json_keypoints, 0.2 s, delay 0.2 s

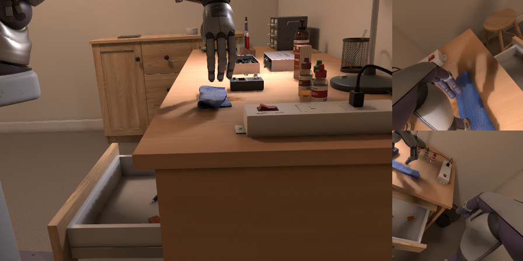R 477 137 960, 0 0 -100, 80 60 0, 106, tips 16 -12 136, 28 115 137, 6 116 138, -18 116 134. L 478 572 815, -11 4 -99, -89 44 11, 49, tips 17 -19 137, 25 -84 138, 6 -84 138, -15 -85 134. Camera 1140 126 942, -81 48 -32, 52 85 -5
{"right": {"points": [477.1, 137.4, 1079.8, 427.0, 99.4, 959.8, 527.1, 175.2, 959.8], "thumb": [16.4, -12.1, 135.7], "index": [28.4, 114.7, 137.3], "middle": [5.5, 115.8, 137.9], "ring": [-17.6, 115.8, 133.9]}, "left": {"points": [491.1, 567.6, 934.0, 447.6, 587.5, 818.7, 509.3, 557.0, 810.9], "thumb": [16.5, -18.5, 136.8], "index": [25.5, -84.2, 137.9], "middle": [5.5, -84.3, 137.9], "ring": [-14.8, -85.0, 134.0]}}

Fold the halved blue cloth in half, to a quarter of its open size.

{"right": {"points": [477.1, 137.2, 1079.8, 427.0, 99.3, 959.8, 527.1, 175.1, 959.8]}, "left": {"points": [510.5, 568.5, 933.2, 458.3, 576.7, 821.4, 515.7, 566.2, 809.7], "thumb": [16.6, -22.3, 136.8], "index": [25.4, -82.2, 137.9], "middle": [5.5, -82.2, 137.9], "ring": [-14.9, -83.5, 134.0]}}
